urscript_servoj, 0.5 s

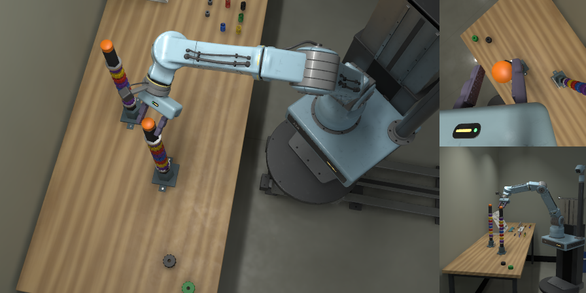R joints -8 31 -58 85 -86 -80 -60, 635 -204 1159, 67 21 -71, 30 -95 -1, 46. Torso joints 477. Base. Camera 760 268 2211, -21 -27 -94, -80 60 1
servoj([-0.1318, 0.5458, -1.0043, 1.4750, -1.4927, -1.3908, -1.0469])
rq_move(93)
set_torso([0.477])
set_base([0.000, 0.000, 0.0000])

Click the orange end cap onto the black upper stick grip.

servoj([-0.1195, 0.5247, -1.0077, 1.4826, -1.5038, -1.4099, -1.0457])
rq_move(94)
set_base([0.000, 0.000, -0.0004])
